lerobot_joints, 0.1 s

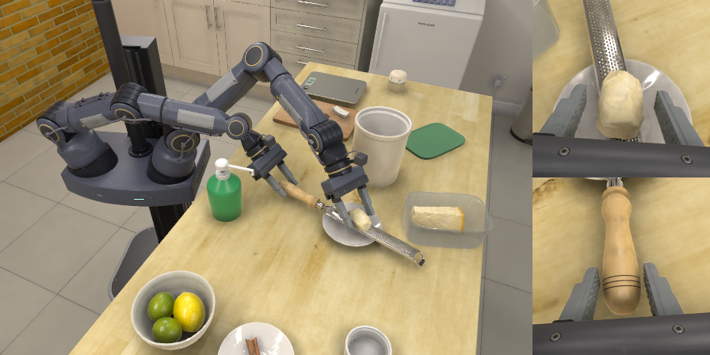R joints -77 86 14 32 137 -41 44, 226 559 33, 33 66 -68, 85 -52 -10, 43. L joints -69 -31 -107 81 130 -33 6, 344 751 61, 50 46 -73, 67 -74 0, 66. Torso joints 521. Camera 1068 608 823, -74 -10 -67, -12 99 -1
{"right_j1.pos": -77.4, "right_j2.pos": 85.7, "right_j3.pos": 14.4, "right_j4.pos": 32.2, "right_j5.pos": 136.9, "right_j6.pos": -40.8, "right_j7.pos": 43.8, "right_grip.pos": 39, "left_j1.pos": -68.5, "left_j2.pos": -31.4, "left_j3.pos": -107.2, "left_j4.pos": 80.6, "left_j5.pos": 130.5, "left_j6.pos": -33.3, "left_j7.pos": 6.0, "left_grip.pos": 60, "t1.pos": 521.0}

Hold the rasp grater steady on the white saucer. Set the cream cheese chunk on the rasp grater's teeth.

{"right_j1.pos": -77.4, "right_j2.pos": 85.7, "right_j3.pos": 14.4, "right_j4.pos": 32.2, "right_j5.pos": 136.9, "right_j6.pos": -40.8, "right_j7.pos": 43.8, "right_grip.pos": 48, "left_j1.pos": -68.4, "left_j2.pos": -31.4, "left_j3.pos": -107.2, "left_j4.pos": 80.7, "left_j5.pos": 130.5, "left_j6.pos": -33.3, "left_j7.pos": 6.0, "left_grip.pos": 60, "t1.pos": 521.0}
